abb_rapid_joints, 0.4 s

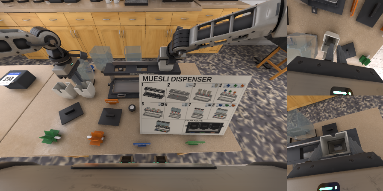R joints 109 28 -126 98 -121 50 87, 585 -127 974, 64 1 -77, 2 -100 0, 75. L joints 102 59 -114 95 -85 76 -55, 459 330 932, 0 -1 -100, -100 -2 0, 12. Torso joints 429. Base. Head 0 54. Camera 113 0 1292, 58 0 -81, 0 -100 0
T_ROB_R: MoveAbsJ [109.4,27.6,-125.6,97.9,-121.2,50.4,86.8], vmax, fine, tool0;
T_ROB_R: g_MoveTo 75.1;
T_ROB_L: MoveAbsJ [101.6,59.5,-113.7,94.9,-84.8,75.8,-55.3], vmax, fine, tool0;
T_ROB_L: g_MoveTo 11.5;
Set_torso [429.3];
Set_base [0.0,0.0,0.0];
Set_head [0.0,54.4];

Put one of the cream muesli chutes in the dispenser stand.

T_ROB_R: MoveAbsJ [106.4,28.4,-123.5,97.5,-123.5,51.6,86.4], vmax, fine, tool0;
T_ROB_R: g_MoveTo 63.9;
T_ROB_L: MoveAbsJ [101.7,59.5,-113.7,94.9,-84.8,75.9,-55.3], vmax, fine, tool0;
Set_base [-0.2,0.0,0.0];
